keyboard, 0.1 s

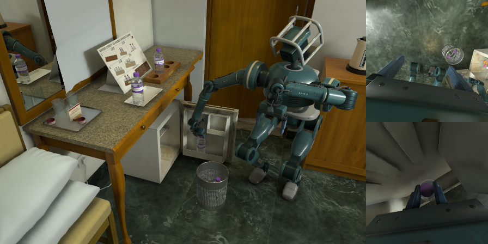R 141 1313 1921, 34 84 43, 78 0 -62, 30. L 406 762 1188, 0 100 0, -79 0 62, 110. Base. Camera 1580, 0 53 85, 100 0 0

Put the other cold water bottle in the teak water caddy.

R> r15 s1 x15
